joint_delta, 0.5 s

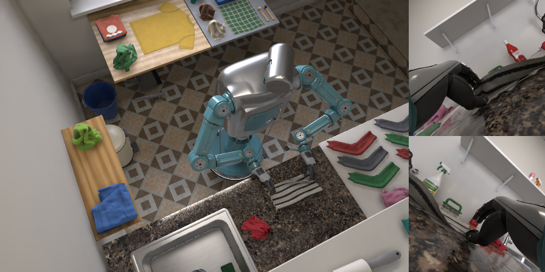R joints 43 41 -85 121 -52 -78 103, 491 -122 943, 80 11 -59, 60 -7 80, 38, tips 15 21 124, 21 73 125, 5 74 125. L joints 58 43 -99 118 -48 -73 113, 509 103 944, 77 -23 -59, -60 2 -80, 38, tips 16 -20 124, 21 -74 125, 4 -73 125. Torso joints 321. Base. Camera 683 -643 2539, -35 19 -92, 41 91 3

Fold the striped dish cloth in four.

R504503506514515498488498t500500501i500500500m500498500 L504503505512510499489498t499499500i500501500m500500500 B500500500
